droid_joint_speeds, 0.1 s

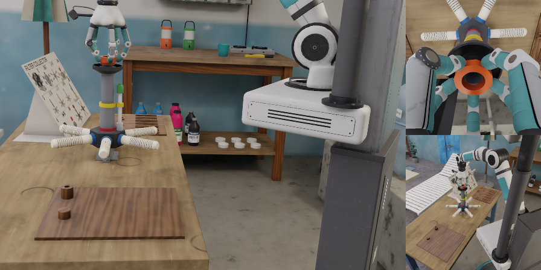R joints -11 30 82 0 68 122, 650 111 304, 0 0 -100, -36 -93 0, 44, tips 0 -29 145, 29 -9 146, 17 25 145, -18 24 146, -29 -9 146. Torso joints 667. Base. Camera -267 1235 482, 44 -85 -27, -88 -47 6

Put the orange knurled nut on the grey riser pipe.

[0.00, 0.00, 0.00, 0.00, 0.00, 0.66, 0.82, 0.000, 0.000, 0.000, 0.000, 0.000, 0.000, 0.000, 0.000, 0.000, 0.000, 0.000, 0.000, 0.000, 0.000, 0.000, 0.000, 0.000, 0.000, 0.00]
